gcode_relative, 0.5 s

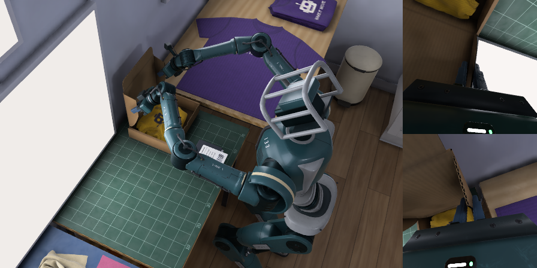R 701 -205 196, 64 -7 -77, -9 -100 1, 14. L 691 34 197, 64 11 -76, -17 99 1, 14. Base. Camera -8 1007 1579, 23 -57 -79, -89 -44 6

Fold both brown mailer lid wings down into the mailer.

T1 G91 G1 X0.0 Y0.0 Z0.0 A0.0 B0.0 C0.0 S13.3
T2 G91 G1 X-1.0 Y4.2 Z0.0 A0.0 B0.2 C-1.4 S6.5
